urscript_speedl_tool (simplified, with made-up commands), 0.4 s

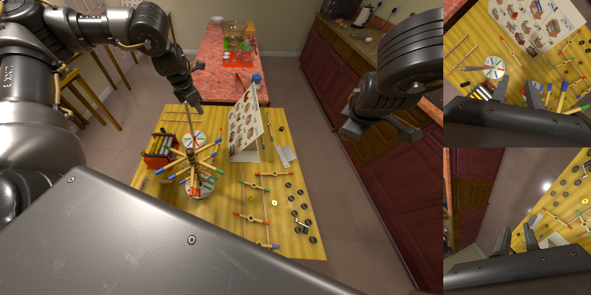R 392 340 304, 42 86 28, -60 49 -63, 26. L -95 387 479, 24 95 20, 53 5 -85, 34. Base. Head 22 54. Camera 759, 0 81 59, 100 0 0

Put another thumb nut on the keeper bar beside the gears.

right: speedl(in_tool([0.000, -0.001, -0.001, 0.00, 0.00, 0.00]), a=5)
right: rq_move(195)
left: speedl(in_tool([0.158, 0.049, -0.054, 0.04, 0.14, 0.35]), a=5)
left: rq_move(176)
set_base([0.000, 0.000, 0.000])
set_head([0.00, 0.00])
